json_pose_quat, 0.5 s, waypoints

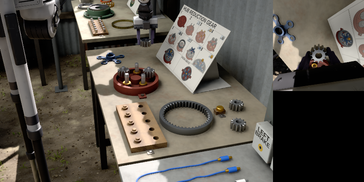R 735 37 129, 1 1 -100, 91 -40 1, 53. Base. Camera -37 -1267 726, 42 76 -50, 87 -49 -1
{"arm": {"position": [0.735, 0.037, 0.129], "rotation": [0.000, -0.838, -0.546, -0.005], "gripper": 0.053}, "base": [0.000, 0.000, 0.000]}

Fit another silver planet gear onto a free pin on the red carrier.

{"arm": {"position": [0.632, -0.060, 0.116], "rotation": [-0.003, -0.868, -0.496, -0.002], "gripper": 0.041}}
